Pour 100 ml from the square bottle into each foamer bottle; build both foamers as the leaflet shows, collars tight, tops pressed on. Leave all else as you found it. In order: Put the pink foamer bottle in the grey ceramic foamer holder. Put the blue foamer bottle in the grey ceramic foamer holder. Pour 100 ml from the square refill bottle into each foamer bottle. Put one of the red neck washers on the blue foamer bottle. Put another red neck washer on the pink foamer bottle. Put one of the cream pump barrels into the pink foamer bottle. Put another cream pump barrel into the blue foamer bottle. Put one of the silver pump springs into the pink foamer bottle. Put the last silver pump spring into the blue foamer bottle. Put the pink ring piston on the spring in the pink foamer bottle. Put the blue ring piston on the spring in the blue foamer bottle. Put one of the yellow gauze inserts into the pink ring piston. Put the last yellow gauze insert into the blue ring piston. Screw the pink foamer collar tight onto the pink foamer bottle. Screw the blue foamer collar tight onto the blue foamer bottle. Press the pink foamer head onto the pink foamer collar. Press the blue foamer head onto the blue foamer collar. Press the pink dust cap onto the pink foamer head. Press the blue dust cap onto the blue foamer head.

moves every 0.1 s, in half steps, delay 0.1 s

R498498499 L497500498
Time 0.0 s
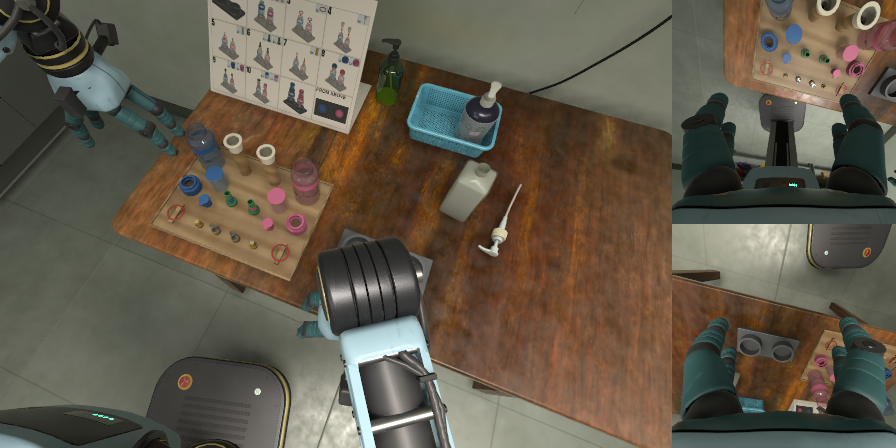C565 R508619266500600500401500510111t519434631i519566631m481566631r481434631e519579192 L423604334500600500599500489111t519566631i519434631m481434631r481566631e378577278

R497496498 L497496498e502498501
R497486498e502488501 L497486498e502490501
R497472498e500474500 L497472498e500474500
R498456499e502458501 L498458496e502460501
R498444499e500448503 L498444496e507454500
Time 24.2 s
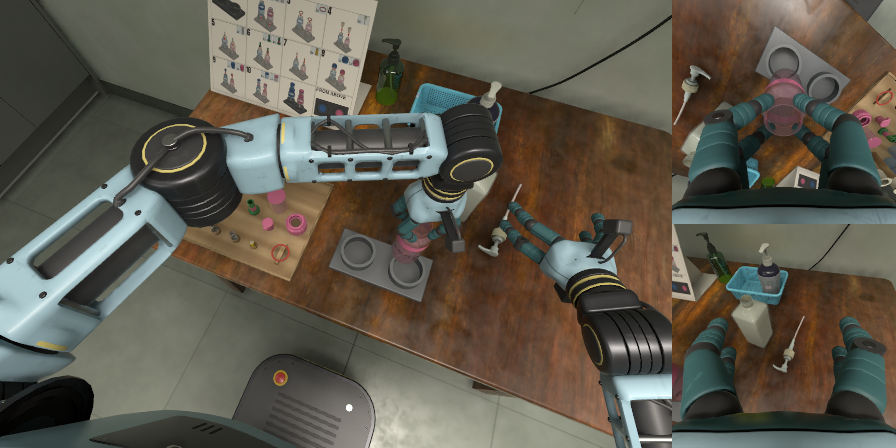C565 R590622307512547587599500486111t519434631i519566631m481566631r481434631e589614184 L538631309500600500401500485018t519517630i519482631m481482631r481517630e462577298

hold
hold
hold
L496498499
Lt499489496i501521491m501521491r501481492
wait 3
L498500494
L499504490502500499500
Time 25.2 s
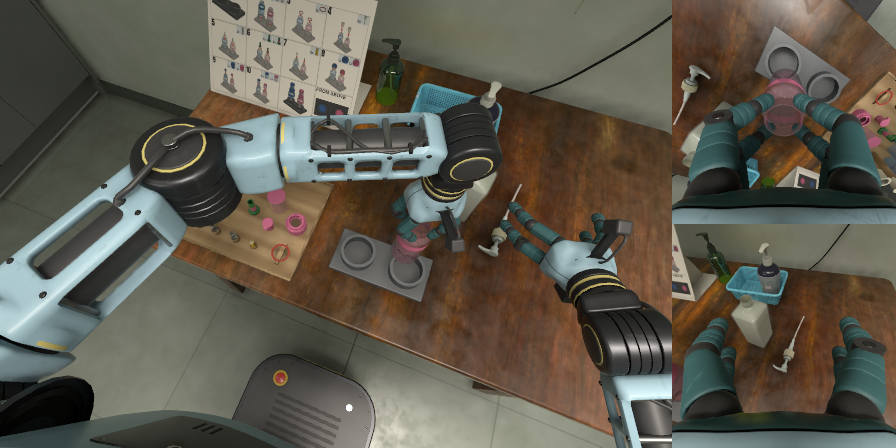C565 R590622307512547587599500486111t519434631i519566631m481566631r481434631e589614184 L538631309500600500401500485018t519517630i519482631m481482631r481517630e462577298

L500506485
L500506485504500499500
L498504486
L498504486
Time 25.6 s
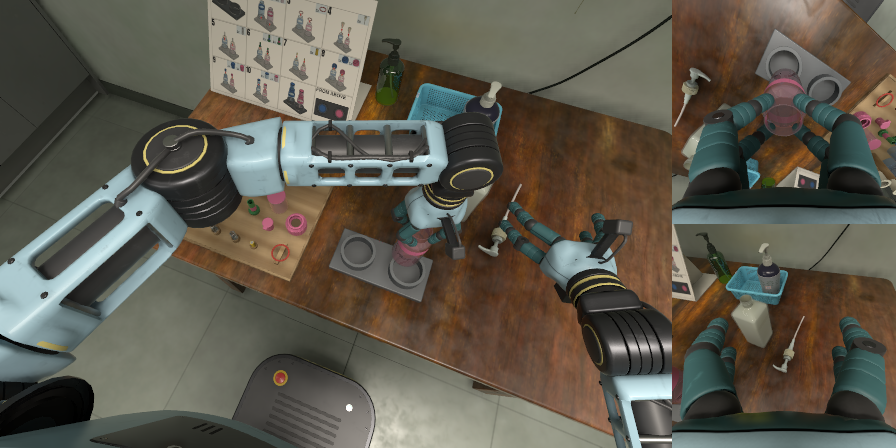C565 R590622307512547587599500486111t519434631i519566631m481566631r481434631e589614184 L539632307500600501401501485018t519517630i519482631m481482631r481517630e462578298

L498504486502500499500
L500506485
L500506485504500499500
L500506485
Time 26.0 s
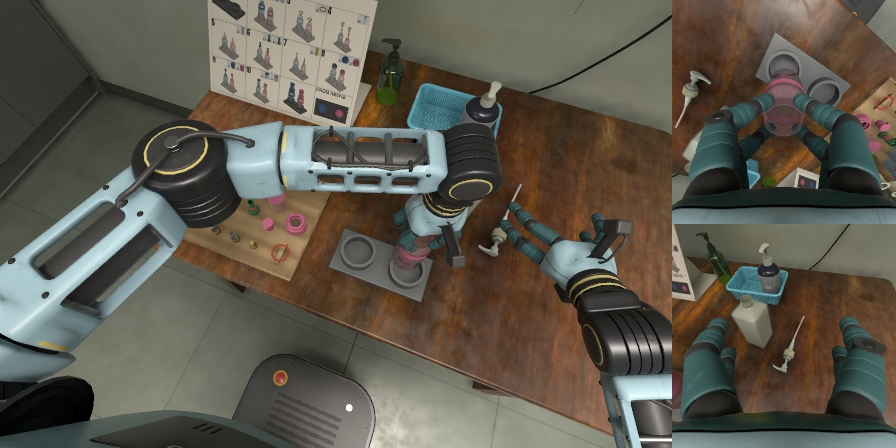C565 R590622307512547587599500486111t519434631i519566631m481566631r481434631e589614184 L539633304501600502401501484018t519517630i519482631m481482631r481517630e462578298

L500504485504500499500
L500504485
L500504485502500499500
L500506485502500499500
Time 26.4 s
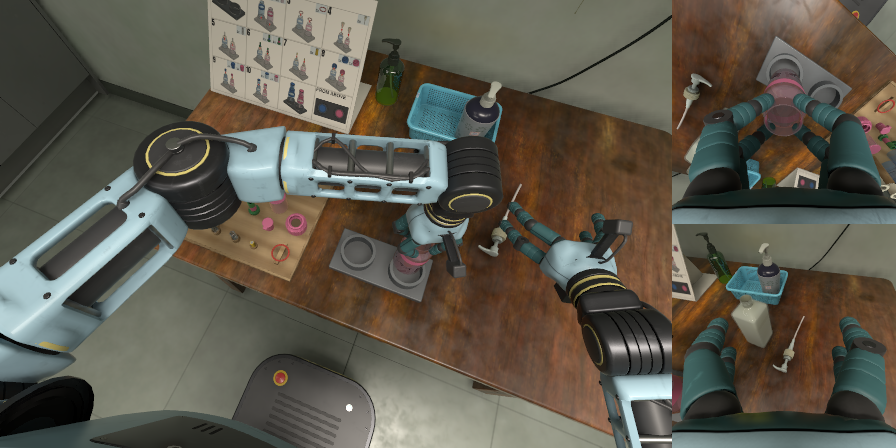C565 R590622307512547587599500486111t519434631i519566631m481566631r481434631e589614184 L539635302501600504401502484018t519517630i519482631m481482631r481517630e462579298

L500506485504500499500
L498506486
L498506488
L499508490502500501500i501521490m501521490r501481492
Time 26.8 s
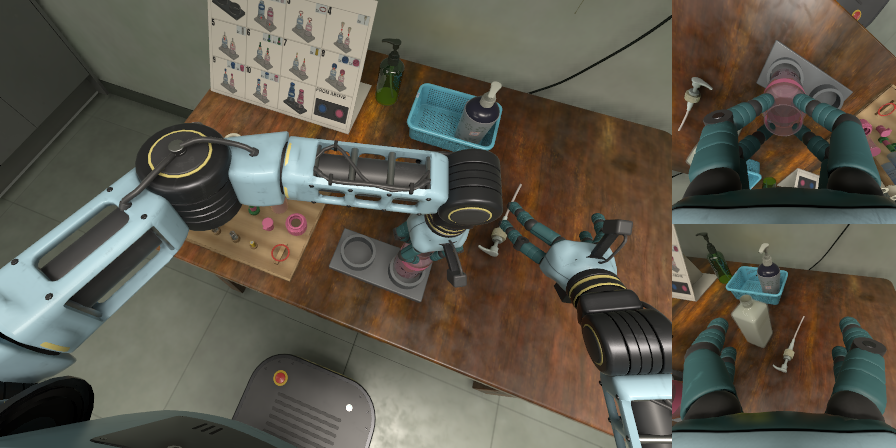C565 R590622307512547587599500486111t519434631i519566631m481566631r481434631e589614184 L540636300501600506401502485018t519517630i519482631m481482631r481517630e462579298

L498510494
L498508494
L497508497
L497506497498500499500
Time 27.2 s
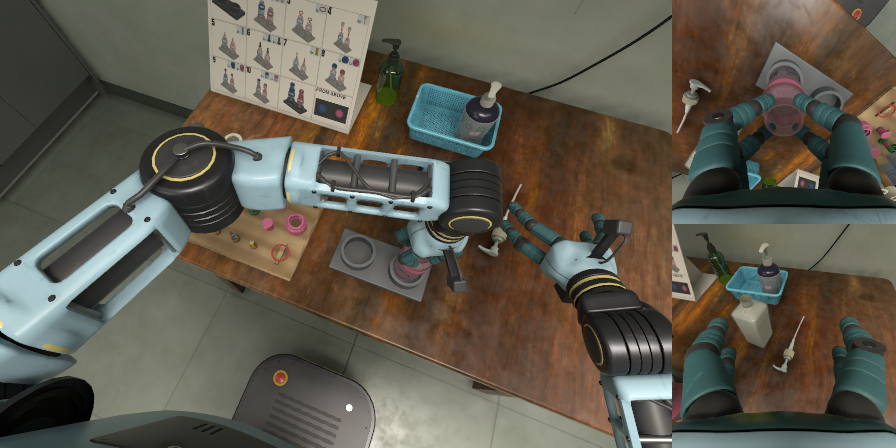C565 R590622307512547587599500486111t519434631i519566631m481566631r481434631e589614184 L540638299501600507401502484018t519517630i519483630m481483630r481518630e463580298

L498508499
L496508501496500499500
L497510503
L497510503498500499500
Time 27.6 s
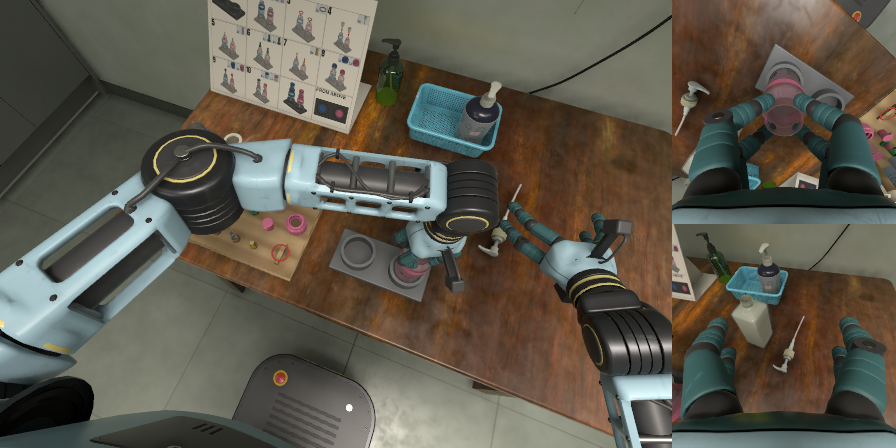C565 R590622307512547587599500486111t519434631i519566631m481566631r481434631e589614184 L540639300501600505401502484018t519517630i519483630m481483630r481518630e462581298

L498510501i501520491m501520491r501480492
L496512501498500499500
L496512501
L496512501
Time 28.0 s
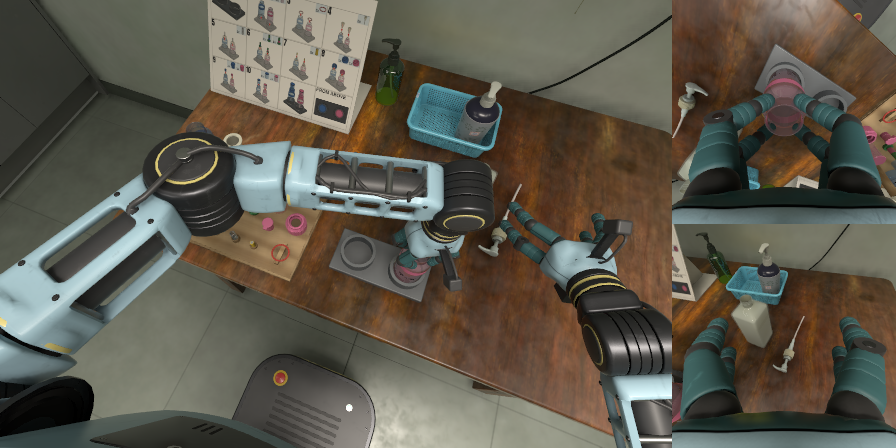C565 R590622307512547587599500486111t519434631i519566631m481566631r481434631e589614184 L540641300501600503401502484018t519517630i519483630m481483630r481518630e462582298

L496512501498500499500
L498512501
L497510503498500499500i501520491m501520491r501480491
L498510501
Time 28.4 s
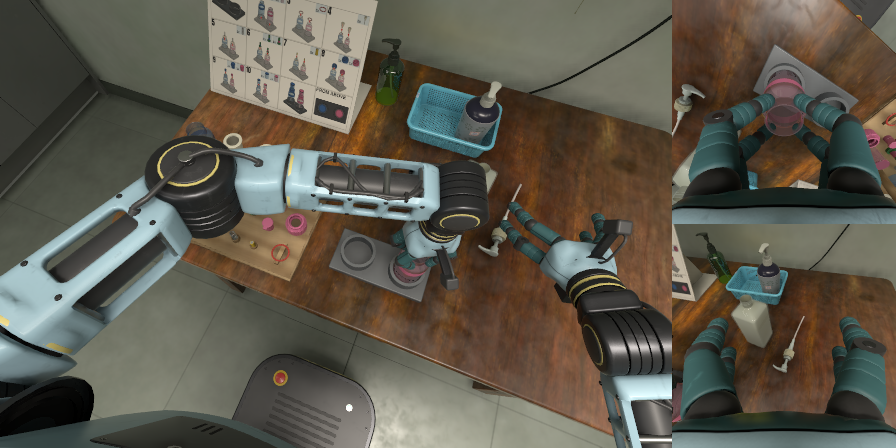C565 R590622307512547587599500486111t519434631i519566631m481566631r481434631e589614184 L540644300502600502401502484018t519517630i519483630m481483630r481518630e462584298

hold
L498504499
R498498499
hold
L498498499
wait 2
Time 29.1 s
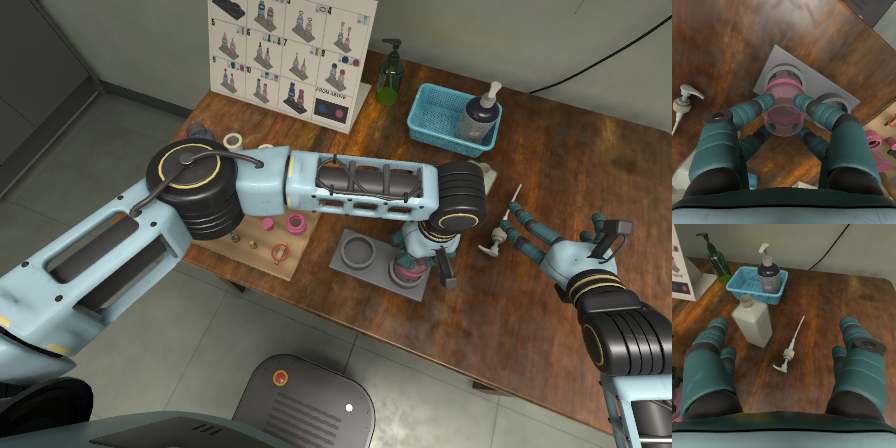C565 R590623307512547587599500486111t519434631i519566631m481566631r481434631e589614185 L540644301502600502401502484018t519517630i519483630m481483630r481518630e462584298

hold
Li501520491m501520491r501480492
Li501520491m501520491r501480492
L498500499t499490497i501517493m501517493r501483493
Lt500496499i500507498m500507498r500493498
Lt500501500i500499500m500499500r500501500
Lt500503500i500497500m500497500r500503500
Lt500504500i500496500m500496500r500504500
Lt500508500i500493500m500493500r500507500
Li500492500m500492500r500507500
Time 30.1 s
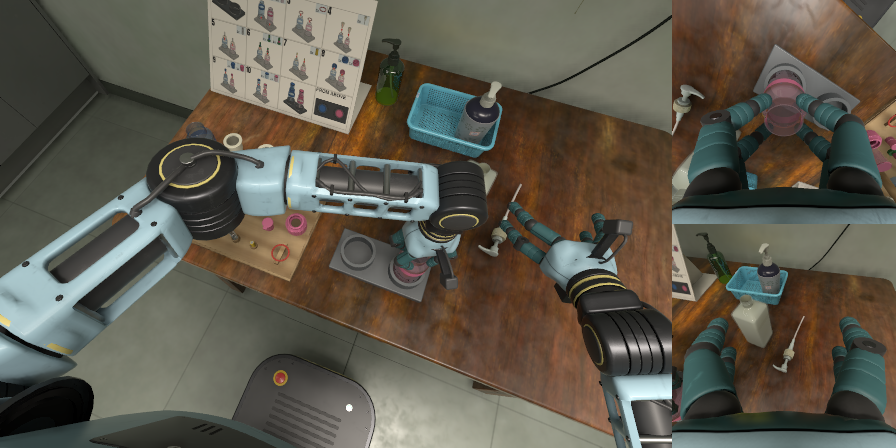C565 R590622307512547587599500486111t519434631i519566631m481566631r481434631e589614184 L540644301502600502401502484026t519521631i519479631m481479631r481521631e462584298

Li500495500m500495500r500505500
L496496499
L496478499
L492454502
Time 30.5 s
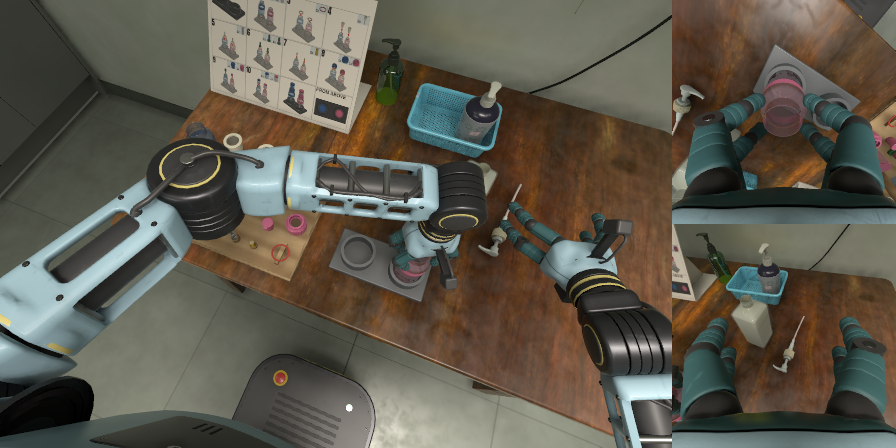C565 R590622307512547587599500486111t519434631i519566631m481566631r481434631e589614184 L540644301502600502401502484038t519527631i519473631m481473631r481527631e462584298

L471438515500504500500
L443436534500506500500t500501500i500499500m500499500r500501500
L413452551500510500500
L394470564499514502500i500499500m500498500r500501500
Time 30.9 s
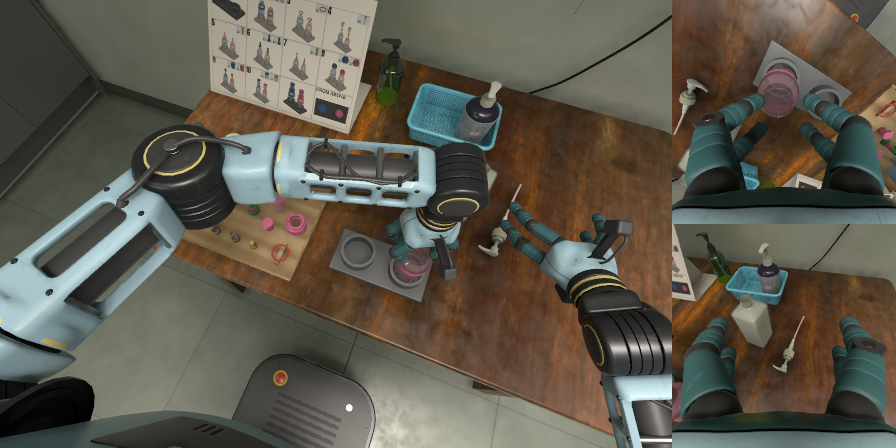C565 R590622307512547587599500486111t519434631i519566631m481566631r481434631e589614184 L534635304502600502401502487039t519528631i519473631m481473631r481527631e454580303

L383486569499516502500e393492539
L380494572499516502500t500501500i500498500r500502500e390494531
L380494572499514502500e394490524
L380496572499514502500t500502500m500499500
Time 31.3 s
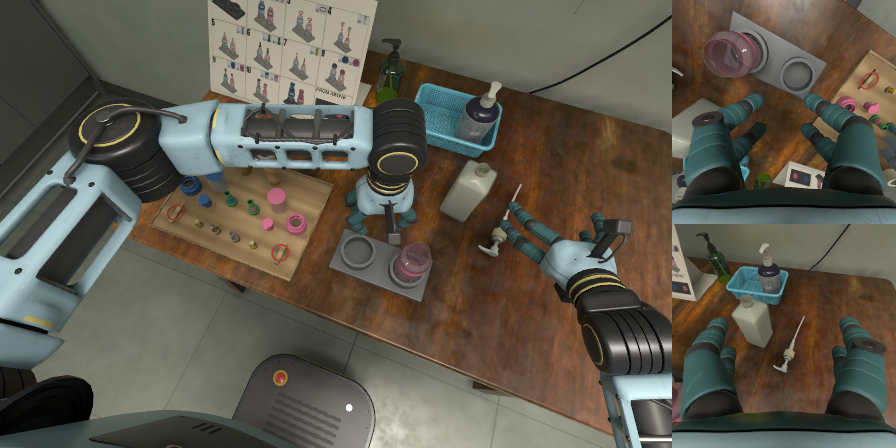C565 R590622307512547587599500486111t519434631i519566631m481566631r481434631e589614184 L515632316502600502400503496041t519528631i519471631m481471631r481529631e435579308

L380494572499514502500
L380494572499516502500i500499500m500498500r500501500
L380494572499516502500
L380496572501516502500t500501500i500498500r500502500
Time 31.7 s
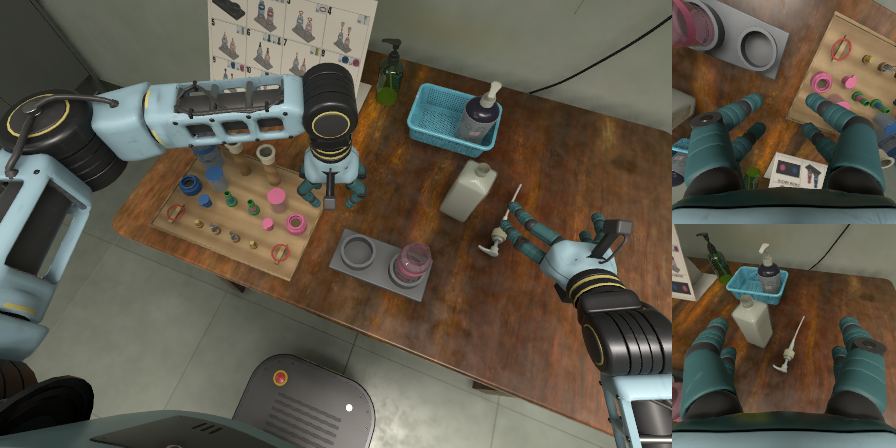C565 R590622307512547587599500486111t519434631i519566631m481566631r481434631e589614184 L495631328502600501400502504043t519530631i519470631m481470631r481530631e418578309

L380496572501514502500
L380496572501514502500t500502500m500499500e424490483
L382494571501514502500
L382494571501514502500i500499501m500498501r500501501
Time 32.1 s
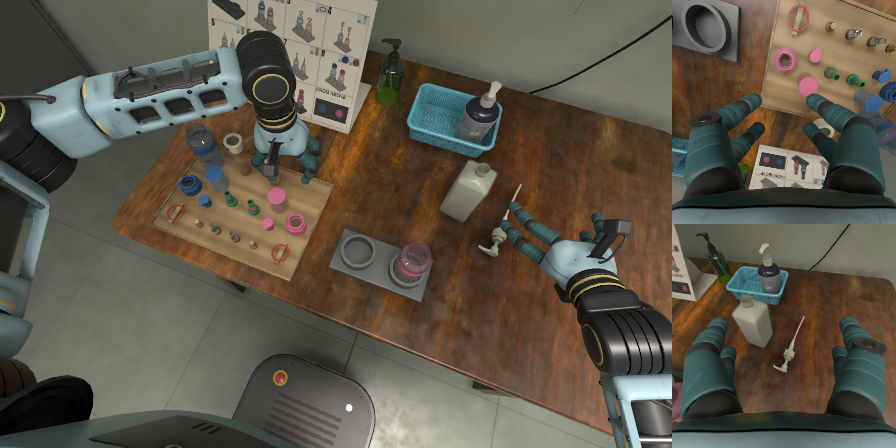C565 R590622307512547587599500486111t519434631i519566631m481566631r481434631e589614184 L475630340502600501401502513046t519531631i519469631m481469631r481531631e404577306

L382494571501514502500
L382494571499514502500t500501500i500498500m500498500r500502500
L382494571501516502500i500499500r500501500
L384494571501516502500t500502501i500499500r500501500
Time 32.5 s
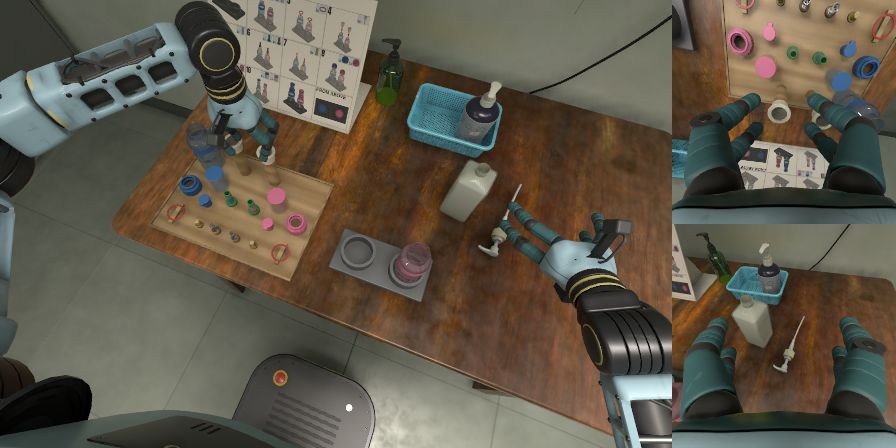C565 R590622307512547587599500486111t519434631i519566631m481566631r481434631e589614184 L455629353501600500402501522048t519532631i519468631m481467631r481532631e395577303

L384494571501514502500i500499500r500501500
L383496569501514502500t500501500m500499500e488490495
L390502565501514502500i500499500r500501500
L403514559503514503500
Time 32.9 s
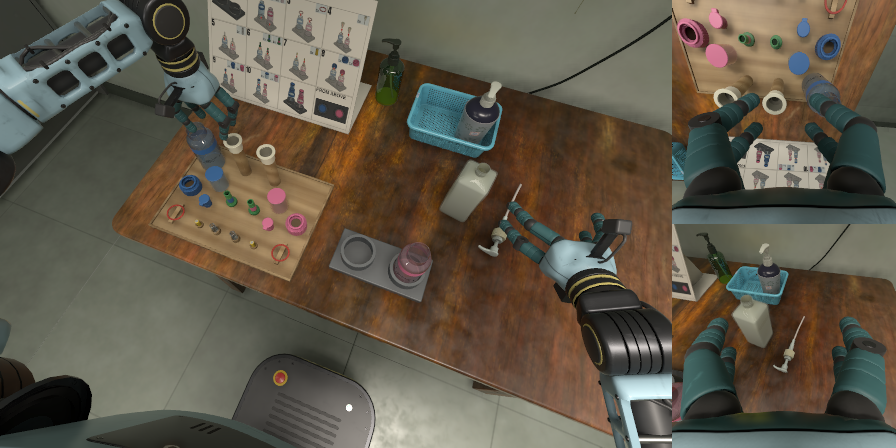C565 R590622307512547587599500486111t519434631i519566631m481566631r481434631e589614184 L435629365501600499405501531051t519534631i519467631m481467631r481533631e392576301

L431528542
L461542522
L486536508
hold
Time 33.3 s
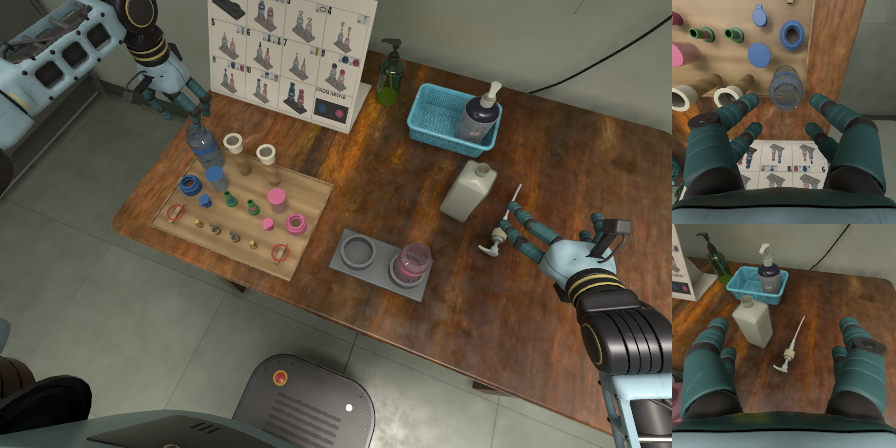C565 R589622307512547587599500486111t519434631i519566631m481566631r481434631e589614184 L423634372500600500407500536051t519534631i519466631m481466631r481534631e393578301

hold
L501500498500500500500
hold
hold
L499498498
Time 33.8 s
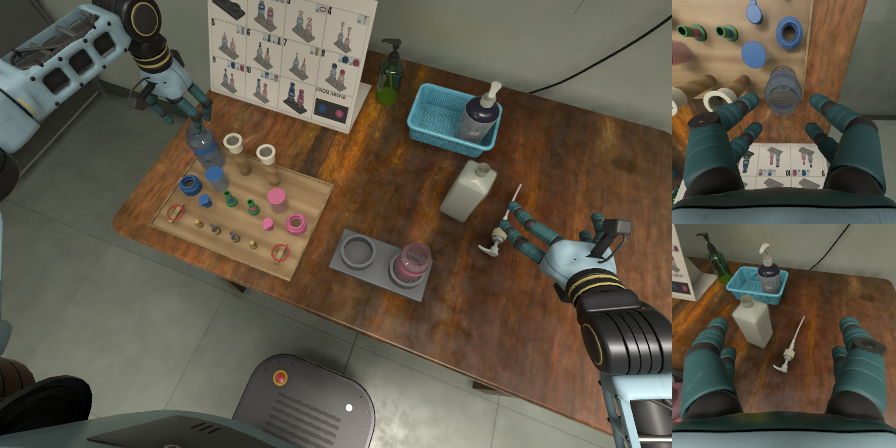C565 R590622307512547587599500486111t519434631i519566631m481566631r481434631e589614184 L423636372500600500407500536051t519534631i519466631m481466631r481534631e393578302

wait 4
L501498498
L503498497
hold
hold
hold
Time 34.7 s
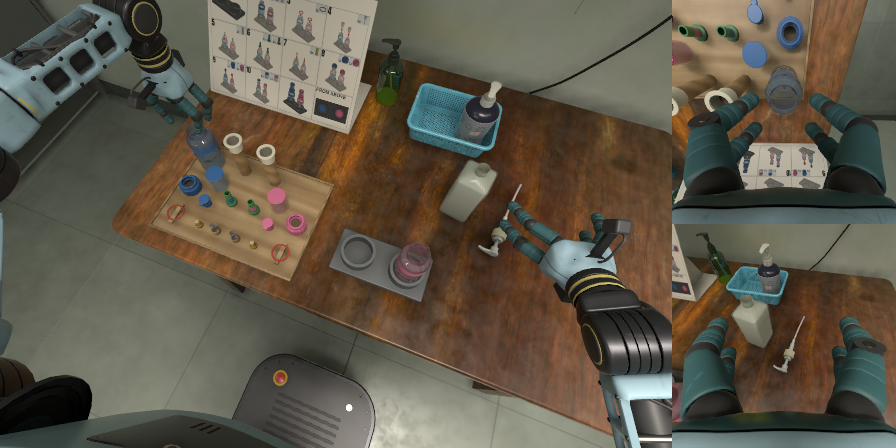C565 R590622307512547587599500486111t519434631i519566631m481566631r481434631e589614184 L424636372500600500407500536051t519534631i519466631m481466631r481534631e393578302

L499512496t500498500i500501500m500502500r500498500
L499526498t500496500i500506500m500505500r500494500
L499538498i500503500m500504500r500497500
L499542498t500496500i500507499m500507499r500493499
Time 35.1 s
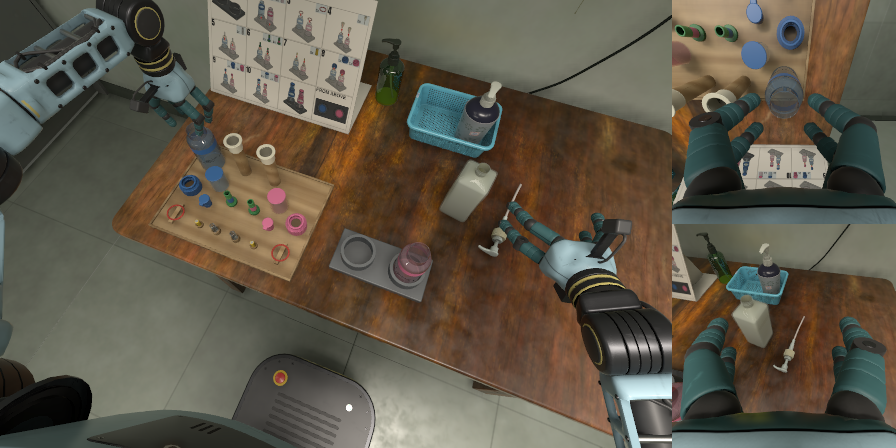C565 R590622307512547587599500486111t519434631i519566631m481566631r481434631e589614184 L424639372500600500407500536045t519531631i519470631m481469631r481530631e393580302

L499540498i500502500m500503500r500498500
L501536498t500495499i500509498m500508498r500491498
L501524498t499500500i500501500m500500501r500499500
Lt500500501i500499500r500502500
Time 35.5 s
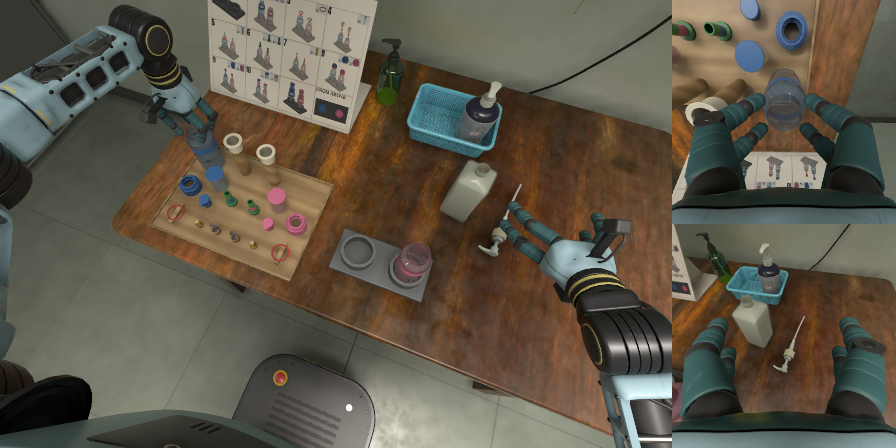C565 R590622307512547587599500486111t519434631i519566631m481566631r481434631e589614184 L424646372500600500407500536035t519527630i519475630m481475630r481524630e394582302

Lt500501501m500497501r500504501
Lt500494500i500505500m500506500r500495500
Lt500487500i500511501m500512500r500489501
Lt500488500m500512500r500488500
